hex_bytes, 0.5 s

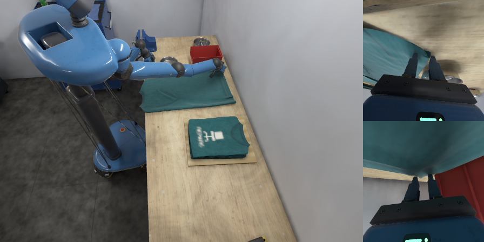R 356 1086 1302, 39 71 58, -83 0 56, 25. L -183 1087 1295, 42 91 -6, 16 0 99, 31. Base. Camera 1991, 2 81 58, 100 -3 0

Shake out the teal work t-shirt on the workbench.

84082B7DF800800800B6F803804816800800800ABF800800800
